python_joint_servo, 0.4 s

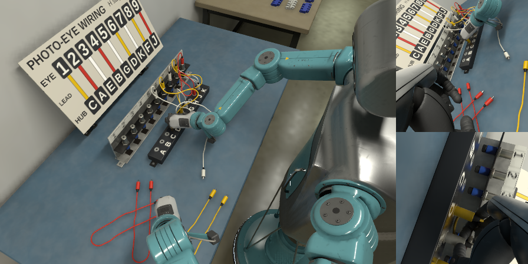R joints 73 13 -105 78 -3 -73 40, 621 -105 52, 58 -65 -49, 76 64 5, 1, tips 17 35 106, 18 57 108, 7 44 64. L joints 60 90 -57 125 96 -51 -13, 388 320 193, 0 0 -100, -70 71 0, 14, tips 17 -27 106, 17 -67 107, 6 -43 74. Torso joints 350. Base. Camera 218 505 909, 27 -54 -80, -90 -44 0
right.servo_j([1.269, 0.226, -1.839, 1.354, -0.048, -1.273, 0.700])
right.gripper.move(0.001)
right.move_thumb(0.017, 0.035, 0.106)
right.move_index(0.018, 0.057, 0.108)
right.move_middle(0.007, 0.044, 0.064)
left.servo_j([1.051, 1.575, -1.001, 2.190, 1.684, -0.896, -0.230])
left.gripper.move(0.014)
left.move_thumb(0.017, -0.027, 0.106)
left.move_index(0.017, -0.067, 0.107)
left.move_middle(0.006, -0.043, 0.074)
torso.move(0.350)
base.move(0.000, 0.000, 0.000)

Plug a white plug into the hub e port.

right.servo_j([1.269, 0.226, -1.841, 1.353, -0.048, -1.273, 0.699])
right.gripper.move(0.008)
right.move_thumb(0.018, 0.031, 0.107)
right.move_index(0.017, 0.063, 0.108)
right.move_middle(0.007, 0.044, 0.073)
left.move_middle(0.006, -0.044, 0.074)
